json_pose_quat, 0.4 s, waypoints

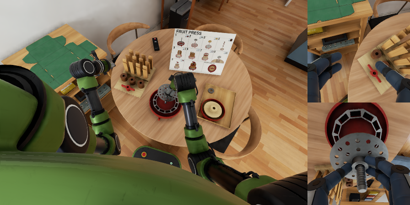R 495 49 942, 0 30 -95, -100 8 2, 23, tips 0 -20 145, 12 20 146, -12 20 146. L 488 440 999, 40 40 -82, 70 -71 0, 65, tips 0 41 145, 12 -41 147, -12 -41 147. Base. Camera 92 19 1619, 41 12 -91, 29 -96 0
{"right": {"position": [0.495, 0.049, 0.942], "rotation": [0.105, -0.669, 0.727, 0.113], "gripper": 0.023, "thumb": [0.000, -0.020, 0.145], "index": [0.012, 0.020, 0.146], "middle": [-0.012, 0.020, 0.146]}, "left": {"position": [0.488, 0.440, 0.999], "rotation": [0.115, -0.883, -0.363, -0.275], "gripper": 0.065, "thumb": [0.000, 0.041, 0.145], "index": [0.012, -0.041, 0.147], "middle": [-0.012, -0.041, 0.147]}, "base": [0.000, 0.000, 0.000]}

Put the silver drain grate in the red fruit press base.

{"right": {"position": [0.496, 0.049, 0.849], "rotation": [0.113, -0.668, 0.726, 0.120], "gripper": 0.008, "thumb": [0.000, -0.011, 0.141], "index": [0.012, 0.012, 0.143], "middle": [-0.012, 0.011, 0.143]}, "left": {"rotation": [0.115, -0.883, -0.363, -0.276], "thumb": [0.000, 0.042, 0.145]}}
